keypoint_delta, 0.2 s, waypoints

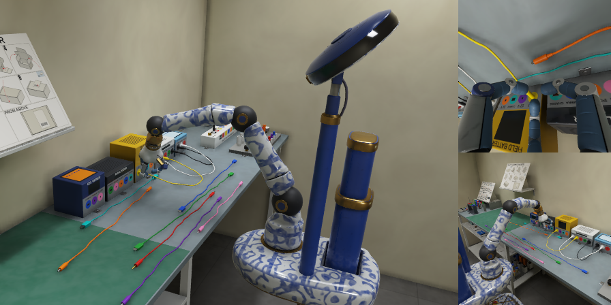R -276 700 1677, -17 91 37, -97 -8 -25, 23, tips 0 -20 133, 17 10 133, -17 10 133. Base. Camera 1573, 3 33 94, 100 -8 0

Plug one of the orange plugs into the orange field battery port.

R495504492506494509520506497t500500500i499499500m500500500 B500500500
